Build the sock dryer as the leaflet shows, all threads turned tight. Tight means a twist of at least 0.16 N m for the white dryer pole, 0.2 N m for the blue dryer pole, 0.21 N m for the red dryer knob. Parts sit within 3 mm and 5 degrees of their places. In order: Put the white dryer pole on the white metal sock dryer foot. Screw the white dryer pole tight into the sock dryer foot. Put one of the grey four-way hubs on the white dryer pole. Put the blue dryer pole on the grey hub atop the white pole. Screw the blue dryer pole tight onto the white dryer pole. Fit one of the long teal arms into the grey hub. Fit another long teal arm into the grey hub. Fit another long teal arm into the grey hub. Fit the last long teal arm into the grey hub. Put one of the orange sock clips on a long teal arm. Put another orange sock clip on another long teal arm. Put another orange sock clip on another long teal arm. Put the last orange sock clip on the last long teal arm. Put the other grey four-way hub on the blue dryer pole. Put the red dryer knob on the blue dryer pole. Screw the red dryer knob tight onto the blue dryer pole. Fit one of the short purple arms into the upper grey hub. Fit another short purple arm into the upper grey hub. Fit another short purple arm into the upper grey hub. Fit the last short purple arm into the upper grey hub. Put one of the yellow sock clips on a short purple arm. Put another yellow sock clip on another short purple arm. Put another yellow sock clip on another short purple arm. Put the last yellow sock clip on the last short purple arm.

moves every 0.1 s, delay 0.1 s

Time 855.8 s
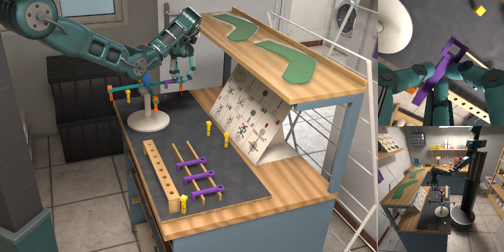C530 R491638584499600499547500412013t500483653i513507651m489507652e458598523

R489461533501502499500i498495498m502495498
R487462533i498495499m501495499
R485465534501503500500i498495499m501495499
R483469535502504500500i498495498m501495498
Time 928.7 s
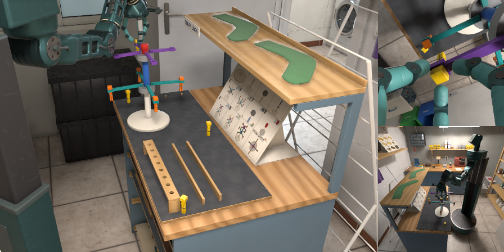C530 R448622633498600502439500421031t500476653i521512653m479512652e424606569

R504476499500502500500t500499500m499501500
R514473493500508499500i500500499
R524480484499514498500
R530489480499517499500i499499499
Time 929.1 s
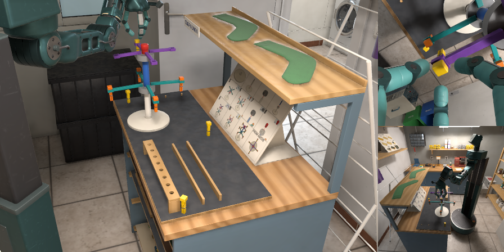C530 R451614631499600501433500426034t500475653i523513653m479512652e427600570

R533496480499518499500
R533501479499519499500
R533503478499519500500t500499500m499500500
R534504477500518500500
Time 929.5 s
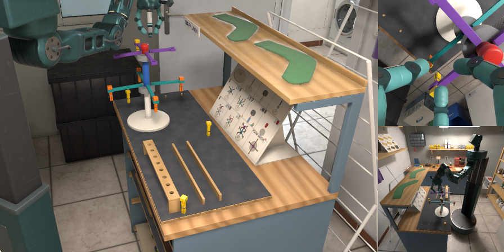C530 R465612622500600500415500447034t500475653i522513653m478512652e434600567

R535505475500518500500
R536508472500518500500
R538511470499518500500t500499500i501500500m499501500
R539516470499517500500
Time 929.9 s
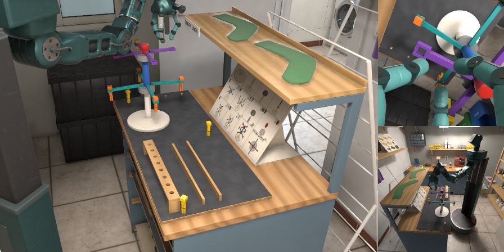C530 R480615611500600500404500471035t500474653i522513653m478513652e442603562

R538521470500515500500
R534528473500512499500
R530535476500509499500t500499500i501501500
R526541480500505500500m499500500
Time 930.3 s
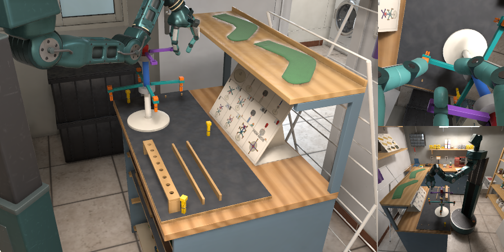C530 R496625599500600500400500491037t500473653i523513653m477513652e449611555

R524544482499502500500
R522546484499500499500
R520547485500497499500
R520548485500495500500
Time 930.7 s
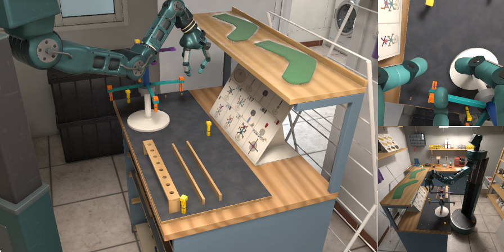C530 R506644592500600499400500494038t500472653i524514653m476514652e452622547

R520547484500494500500
R520547484501492500500
R519547484501491500500
R517544485500492499500
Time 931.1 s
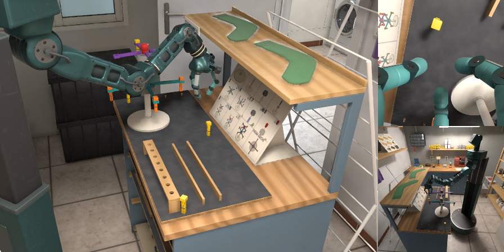C530 R515664585499600500401499483039t500472653i524514653m476514652e453630538

R514539487500493499500
R510533491501495499500
R506526495501497499500
R502515498
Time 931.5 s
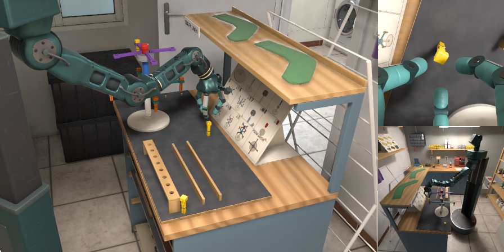C530 R520680580500600500403500475039t500472653i524514653m476514652e453635533

R501505499500499500500
R500500500
hold
R499500500t500503500i497499500m502499500
